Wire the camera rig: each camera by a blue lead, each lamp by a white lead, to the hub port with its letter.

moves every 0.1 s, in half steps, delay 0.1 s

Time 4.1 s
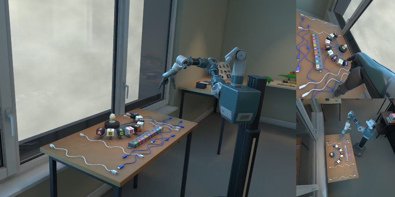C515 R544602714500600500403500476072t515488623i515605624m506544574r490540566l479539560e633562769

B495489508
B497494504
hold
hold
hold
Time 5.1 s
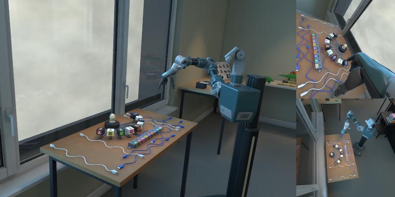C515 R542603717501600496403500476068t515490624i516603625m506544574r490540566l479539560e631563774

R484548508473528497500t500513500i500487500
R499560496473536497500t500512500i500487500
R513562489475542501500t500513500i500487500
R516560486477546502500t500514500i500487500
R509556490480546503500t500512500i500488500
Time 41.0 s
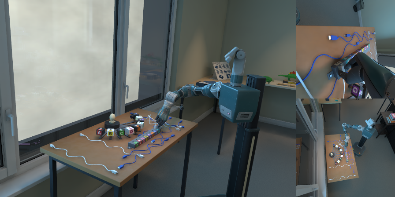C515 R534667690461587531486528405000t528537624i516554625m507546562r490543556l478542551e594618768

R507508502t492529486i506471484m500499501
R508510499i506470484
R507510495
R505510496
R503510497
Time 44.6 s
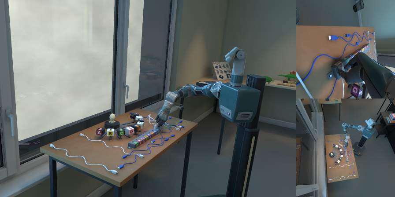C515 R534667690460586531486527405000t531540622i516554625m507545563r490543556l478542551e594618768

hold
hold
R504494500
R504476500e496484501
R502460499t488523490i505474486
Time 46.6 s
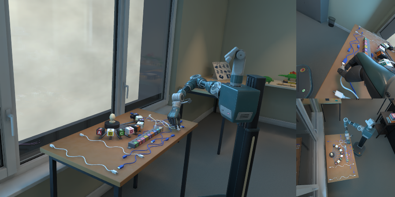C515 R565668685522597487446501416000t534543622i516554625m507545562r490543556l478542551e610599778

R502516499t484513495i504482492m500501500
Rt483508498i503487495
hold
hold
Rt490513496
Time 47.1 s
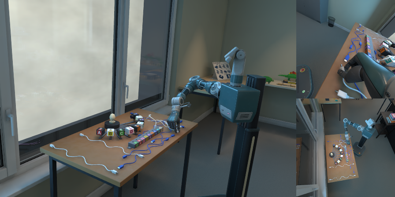C515 R565674685522597486446500416000t529539624i517556626m507546562r490543556l478542551e609601777

Rt494516494
Rt497517494i500483493
hold
Rt499511496i501489496
R503498497t499502500i502497500
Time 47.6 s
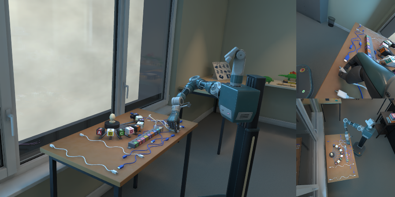C515 R565674685522597486446500416000t525536625i516556626m507546562r490543556l478542551e609601777

Rt499498500i502501500
R501496497t499498500i501501500
Rt499498500i501502500
Rt500498500i501502500
R500496500497502497500t497494500i500507499m500499503r500499502l500499501
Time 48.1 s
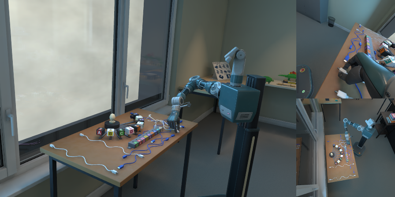C515 R565673685522597486446500416004t525534625i518559627m507546562r490543556l478542551e609601777

R490488508490502485500t494490500i498510499m500498507r500496503l501497503
R480480514484500474500t493492500m500498507r500499505l501498505
R474476516481500471500t494496500i498504500m499499507r500499504
R474476516481500471500t496500500m499500505r499501505l500500502
R476476515480500469500i499500500m500500504r500499505l500500502
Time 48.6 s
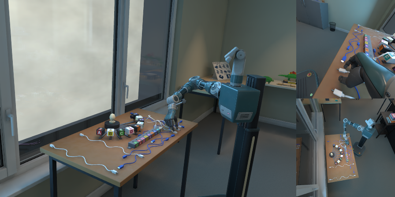C515 R562670687536590477445500416017t518524625i516569626m507543570r490541560l479539555e608602777

R476476515478500470500
R476478515479500472500r500500502l500500502
R479480512482500475500r500500501
R489488506490500485500l500500502
R498496501t499500499
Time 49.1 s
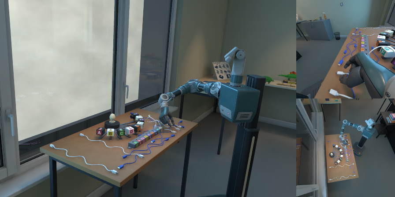C515 R556663691557573462445499416016t516525625i516569626m507543574r490540565l478539558e604608775

hold
Rt499500500l501500501
hold
hold
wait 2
R510512486503494507500
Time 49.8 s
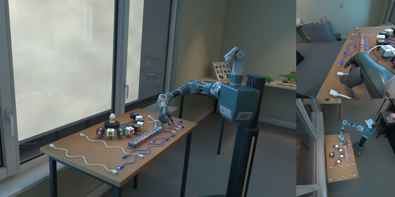C515 R555663691559571461445500416016t515525625i516569626m507543574r490540566l479539560e604609774

R515526473504486516500
R518532468505482519500
R517532472506480521500
R514528480505484519500
R508522488503490514500
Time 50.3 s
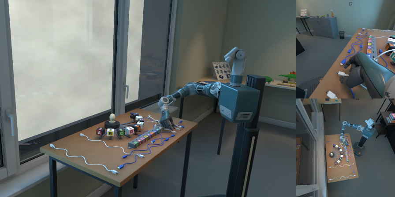C515 R558670686553580471458496410016t515525625i516569626m507543574r490540566l479539560e602613773

R504518494e495500498
R503518497501498502500
R502514499
R502512499
hold
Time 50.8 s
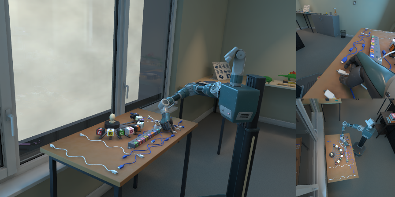C515 R558674685550583474461495408016t516526625i516569626m507543574r490540566l479539560e600615772

Rt498499500
Rt497499500
Rt496498500
Rt497502500i500495499
Rt497504500i500493499
R506506498
Rt497504500i500496500
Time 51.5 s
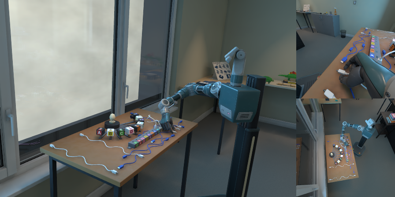C515 R558674685550583474461495408012t518527624i516564625m507543574r490540566l479539560e600615772

R505508496t497504500i500496500
Rt497504500i500496500
Rt497505500i500496500
Rt497505500i501496500
R506508498t496505499i500496500
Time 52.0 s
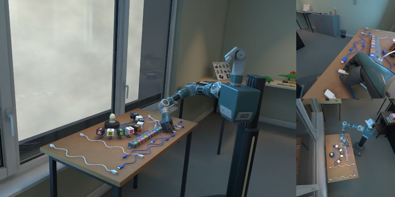C515 R559674685550583474461495408005t519531625i516559625m507543574r490540566l479539560e600615772

Rt496506499i500495500
Ri500496499
Rt498513496i502489495m500500498r500500498l500500498
Rt499521492i504482491m500500497r500500497
Rt499522492i504480491m500500497l501500497
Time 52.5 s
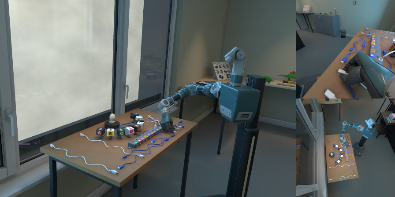C515 R559675685550583474461495408001t519534625i516556625m507543573r490540565l479539559e600615772

R503506497t498521492m500500497r500500497
Rm500500497r500500497l501500497
Rm500500497r500500497
R504498499m500500497r500500497l500500498
R504476499m500500497r500500497l500500498
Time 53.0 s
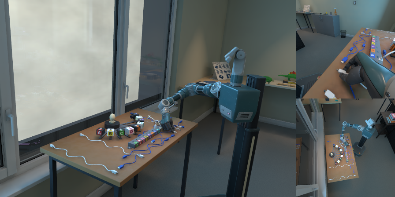C515 R559675685550583474461495408000t519534624i516555625m507544568r491540560l480539555e600615772

R500446500501500502500t498519493i503482492m500500497l500500498
R494416502502498506500t499512496i502487495m500500497r499501498l500501498
R494400502506496511500t499509497i502491497
R504388494510494520500m500501498l500501499
R519398482513494529500t500510497i502490497r500501499l500501499
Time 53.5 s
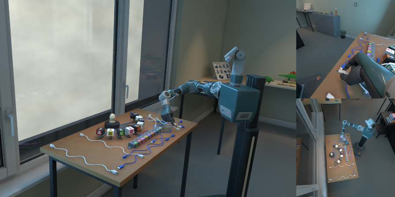C515 R558657685546586477463495407001t517534624i516556625m507544564r490540557l479540552e602609774

R537432467518494538500
R538466464521494544500r500501499l500501499
R517486477519494546500t501509497i501490496r500502499
R485496495518496547500
R459500511519498546500
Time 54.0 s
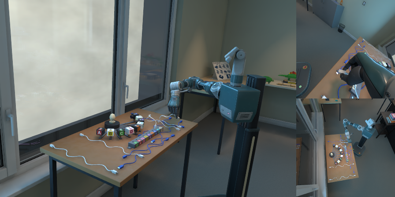C515 R562645680511599494469498405002t517534624i516556625m507545563r490542556l478542551e604602776

R442502522519498546500
R433506527518498547500
R432512530518498549500t501511497
R440518527518500549500t501513496i502489496
R450522521518500549500t501516495i502487495
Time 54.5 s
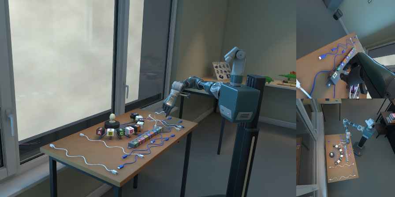C515 R544646687469594510471501404002t518533624i516556625m507545563r490543556l478542551e605602776

R462524512518500549500t501517495i503484494
R476530505518500549500t501519493i503482492
R487534499518500549500t502521492i504480491
R494536496518500547500
R500534494515500541500t501515495i503485494
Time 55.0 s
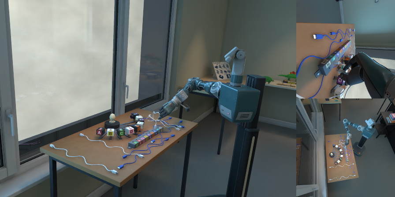C515 R535653690433570523470503405001t519535624i516556625m507545563r490543556l478542551e606604776

R502532495510500533500t499509498i501491497
R502526495506498521500t499508498
R501520497504500511500t499509497
R502510499
hold
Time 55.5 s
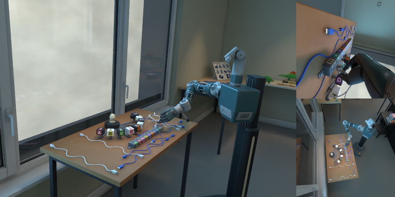C515 R534660689420553527469503405002t519534624i516556625m507545563r490543556l478542551e605611775

hold
hold
hold
R501496497
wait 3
R504504499502496499500
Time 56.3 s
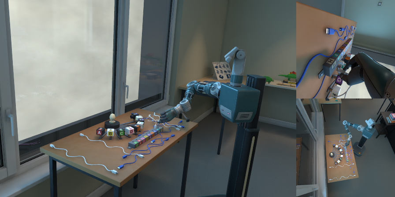C515 R534660690420553528469503405002t519534624i516556625m507545563r490543556l478542551e605612774

R504508499502494499500
R504510499502492499500
R503510497502492499500
R501508497
R499504498
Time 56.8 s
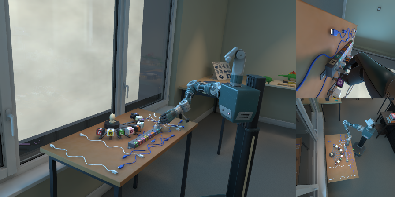C515 R534662689419553524475504403002t519534624i516556625m507545563r490543556l478542551e606611775

R499504498
R499504498
R499504498
R502506499
hold
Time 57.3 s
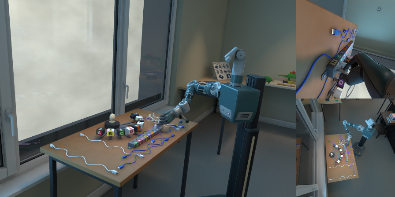C515 R534663689419553524475504403002t518534624i516556625m507545563r490543556l478542551e605612775

R504506500t502511497i502489496
Rt502513496i502486495
Rt502516495i503484494
Rt502517494i503482493
Rt502519493i504481491
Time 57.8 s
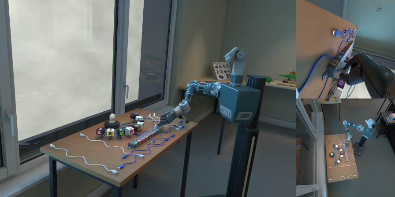C515 R534664689419553524475504403001t518534624i516556625m507545563r490543556l478542551e605612775

Rt503524491i505476489
R500506500t503528488i506473486
R501508502501500497500t503529487i506472485
R501506502497500486500t503529487
R499504503493500475500
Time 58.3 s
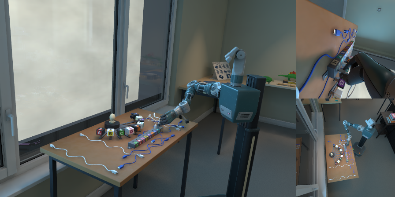C515 R534664689419554523475505403000t518535624i516556625m507545563r490543556l478542551e605612775

R497504503493502469500
R499504503493502469500
R501508502494500479500
R501512502
R503516503500500496500
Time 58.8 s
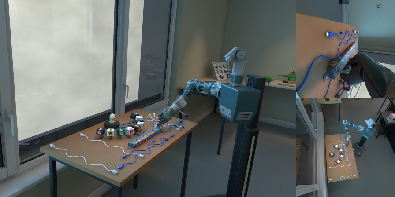C515 R534664690432571520476504403000t518535624i516556625m507545563r490543556l478542551e605608775

R503518503
R501520504
R500522504
R502522506
R505516507
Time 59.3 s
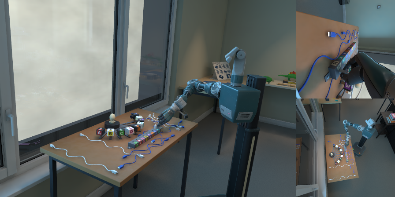C515 R533666690432571519476504403000t517536624i516556625m507545563r490543556l478542551e605608775

R507516508
R508518505t505526488
R507518502
R506516500t503527487
R504516500
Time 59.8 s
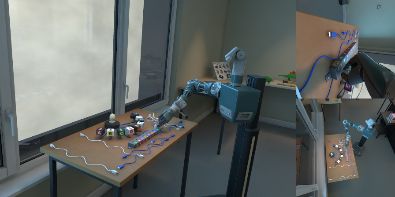C515 R534666690432571519476503403000t515537623i516558625m507545563r490543556l478542551e605608775

R502516499
R501514502
R500514506
R502514506
hold
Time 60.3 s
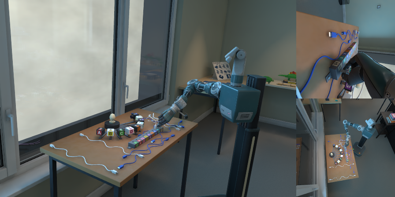C515 R534666690432571519476503403000t514537623i516558626m507545563r490543556l478542551e605609775

hold
R503508501t503514495i503484494
R502502499t500499500i500499500
R501500497i500501500
Rt500499500i500501500
R501498497t500499500i500501500
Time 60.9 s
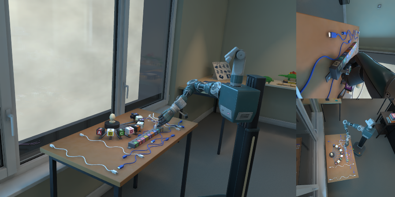C515 R534666690433572520476504403002t514535623i515560626m507545563r490543556l478542551e605609775

R504492499t500498500i500502500
R513472495t501490500i500509499m500499504r500499504l500499503
R524446491t501487501i499511499
R530416489499494496500t501490501m500498505r500498507l501498506
R527400492497488493500i500504500m499500506
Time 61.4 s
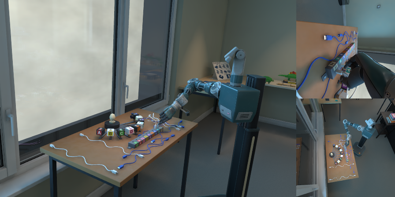C515 R537659689434572520476504403017t515525624i515570625m507544566r490542559l478541554e606606776

R512416498498480488500t500499500m499500506r500501503l500500503
R493444503496472482500m500501505r500500502l500500502
R483454506495468481500r500500502l500500502
R496446500494464479500r500499502
R512440493495462476500
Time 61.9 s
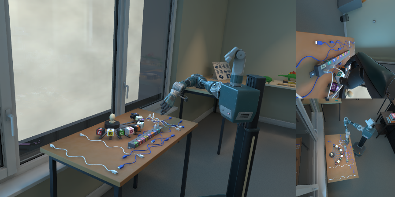C515 R537641689441581503499503400021t515522624i515572625m507544573r490541565l478539559e610597778

R517438489496466478500
R514446491498472484500
R509468495500482489500
hold
hold
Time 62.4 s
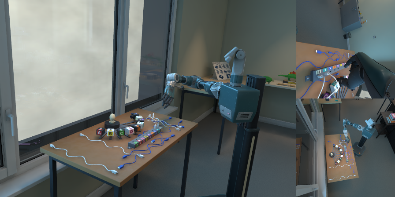C515 R540629687454588489523500403021t515522624i515572625m507544574r490541566l478539559e605600776

hold
hold
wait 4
R503490497e505484502
R503476497e505468502
R503460497e505454502
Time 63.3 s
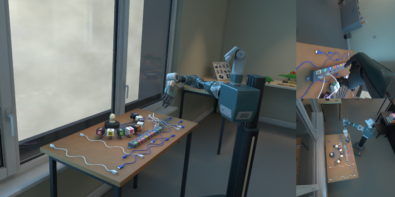C515 R540628687455588489523500403021t515522624i515572625m507544574r490541566l478539559e605600776

R502450499e505448502
R502440499e503446501
R502438499e500450500
R503448497e503452501
R503454497e503452501
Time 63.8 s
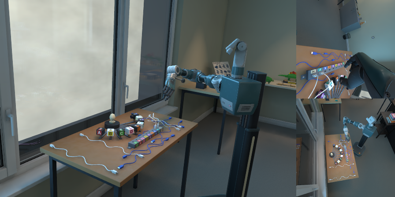C515 R540614687455588489523500403021t515522624i515572625m507544574r490541566l478539559e604587776

R503454497e504452500
R501456497e505452502
R501466497e507450502
R502482499e508466504
R504494499
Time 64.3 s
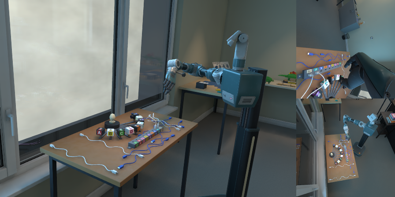C515 R540603687455588489523500403021t515522624i515572625m507544574r490541566l478539559e604575776

hold
hold
hold
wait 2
Re502508499
hold
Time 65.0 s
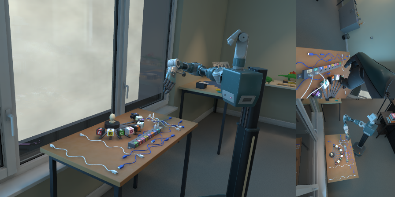C515 R540603687455588489523500403021t515522624i515572625m507544574r490541566l478539559e605574776

hold
hold
hold
Re491564488
Re485590482
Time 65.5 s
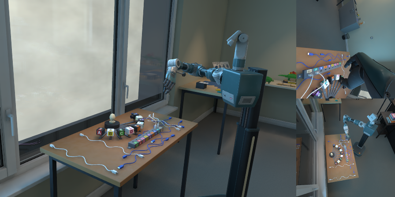C515 R540603687455588489523500403021t515522624i515572625m507544574r490541566l478539559e604575776

Re485606476
Re487598471
R503500501e486586467
Re484562470
hold
